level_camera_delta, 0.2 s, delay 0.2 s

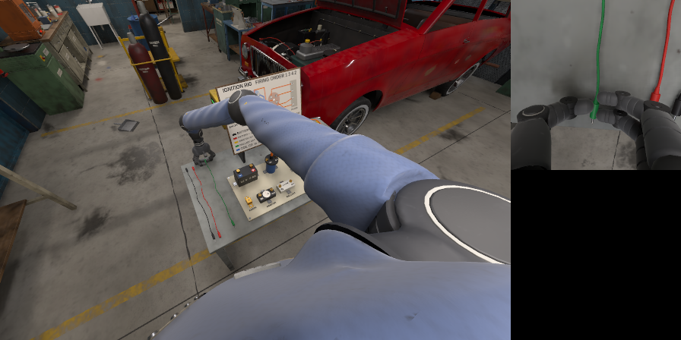R -342 899 762, -1 100 0, -87 -1 -49, 3, tips 0 -15 158, 15 11 159, -15 11 159. Base. Camera 1721, 0 79 61, 100 0 0

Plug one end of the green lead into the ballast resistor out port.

R517437480495530500497t500511494i500491495m500490496 B500500500
